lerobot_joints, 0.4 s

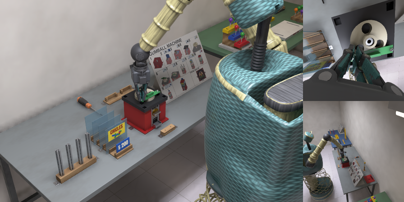R joints 143 -11 33 111 -23 -34 73, 602 119 184, 2 -1 -100, -35 -94 0, 8. Torso joints 597. Base. Camera -712 978 1191, 68 -48 -55, -58 -82 0
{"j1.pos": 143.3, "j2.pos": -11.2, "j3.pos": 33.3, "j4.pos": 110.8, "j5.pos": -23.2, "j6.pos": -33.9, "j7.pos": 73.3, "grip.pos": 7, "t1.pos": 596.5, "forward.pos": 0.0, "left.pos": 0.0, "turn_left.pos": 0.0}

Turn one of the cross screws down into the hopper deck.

{"j1.pos": 143.3, "j2.pos": -11.3, "j3.pos": 33.1, "j4.pos": 110.9, "j5.pos": -23.1, "j6.pos": -33.7, "j7.pos": 73.5, "grip.pos": 0, "t1.pos": 596.4, "forward.pos": 0.0, "left.pos": 0.0, "turn_left.pos": 0.0}
